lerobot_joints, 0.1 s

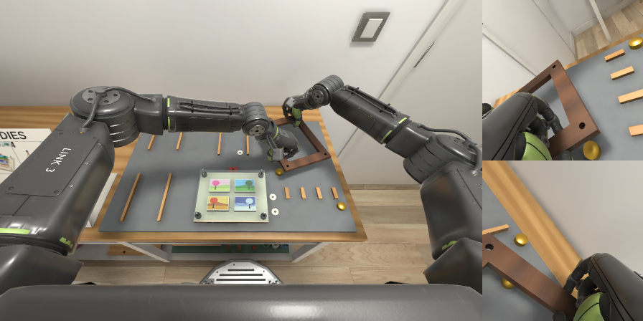R joints 70 35 -73 71 64 -53 15, 646 -191 72, 0 -1 -100, 93 37 0, 13, tips 17 27 107, 17 65 108, 6 45 63, -10 42 57, -21 41 51. L joints 86 7 -104 84 80 -39 12, 461 -136 70, 0 0 -100, -34 94 0, 11, tips 17 -28 107, 18 -64 109, 6 -44 63, -10 -42 56, -22 -41 51. Torso joints 430. Base. Head 0 54. Camera 98 -2 569, 59 0 -81, 0 -100 0
{"right_j1.pos": 70.0, "right_j2.pos": 35.1, "right_j3.pos": -73.4, "right_j4.pos": 70.7, "right_j5.pos": 63.8, "right_j6.pos": -53.0, "right_j7.pos": 15.0, "right_grip.pos": 14, "right_thumb_x.pos": 17.2, "right_thumb_y.pos": 26.8, "right_thumb_z.pos": 107.0, "right_index_x.pos": 17.3, "right_index_y.pos": 65.3, "right_index_z.pos": 108.1, "right_middle_x.pos": 6.3, "right_middle_y.pos": 44.8, "right_middle_z.pos": 63.2, "right_ring_x.pos": -10.3, "right_ring_y.pos": 41.7, "right_ring_z.pos": 56.9, "right_little_x.pos": -21.4, "right_little_y.pos": 40.9, "right_little_z.pos": 51.4, "left_j1.pos": 86.4, "left_j2.pos": 7.3, "left_j3.pos": -104.2, "left_j4.pos": 84.3, "left_j5.pos": 80.1, "left_j6.pos": -38.6, "left_j7.pos": 12.1, "left_grip.pos": 11, "left_thumb_x.pos": 17.0, "left_thumb_y.pos": -28.2, "left_thumb_z.pos": 107.0, "left_index_x.pos": 17.7, "left_index_y.pos": -63.6, "left_index_z.pos": 108.6, "left_middle_x.pos": 6.2, "left_middle_y.pos": -44.4, "left_middle_z.pos": 62.8, "left_ring_x.pos": -10.3, "left_ring_y.pos": -41.8, "left_ring_z.pos": 56.1, "left_little_x.pos": -21.7, "left_little_y.pos": -41.1, "left_little_z.pos": 51.1, "t1.pos": 429.9, "forward.pos": 0.0, "left.pos": 0.0, "turn_left.pos": 0.0, "pan.pos": -0.1, "tilt.pos": 54.0}

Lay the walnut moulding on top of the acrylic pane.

{"right_j1.pos": 69.7, "right_j2.pos": 34.5, "right_j3.pos": -73.6, "right_j4.pos": 74.7, "right_j5.pos": 65.7, "right_j6.pos": -54.0, "right_j7.pos": 11.6, "right_grip.pos": 0, "right_thumb_x.pos": 18.0, "right_thumb_y.pos": 38.5, "right_thumb_z.pos": 102.2, "right_index_x.pos": 19.4, "right_index_y.pos": 52.5, "right_index_z.pos": 102.0, "right_middle_x.pos": 6.3, "right_middle_y.pos": 44.8, "right_middle_z.pos": 63.0, "right_ring_x.pos": -10.1, "right_ring_y.pos": 42.6, "right_ring_z.pos": 56.1, "right_little_x.pos": -21.1, "right_little_y.pos": 41.3, "right_little_z.pos": 50.9, "left_j1.pos": 88.3, "left_j2.pos": 9.7, "left_j3.pos": -106.2, "left_j4.pos": 93.8, "left_j5.pos": 67.6, "left_j6.pos": -40.6, "left_j7.pos": 32.9, "left_grip.pos": 0, "left_thumb_x.pos": 18.0, "left_thumb_y.pos": -38.8, "left_thumb_z.pos": 102.3, "left_index_x.pos": 20.2, "left_index_y.pos": -50.5, "left_index_z.pos": 101.5, "left_middle_x.pos": 6.2, "left_middle_y.pos": -45.2, "left_middle_z.pos": 62.9, "left_ring_x.pos": -10.2, "left_ring_y.pos": -43.7, "left_ring_z.pos": 55.4, "left_little_x.pos": -21.6, "left_little_y.pos": -42.0, "left_little_z.pos": 50.3, "t1.pos": 435.2, "forward.pos": -0.1, "left.pos": -0.1, "turn_left.pos": 0.0, "pan.pos": 0.0, "tilt.pos": 53.9}
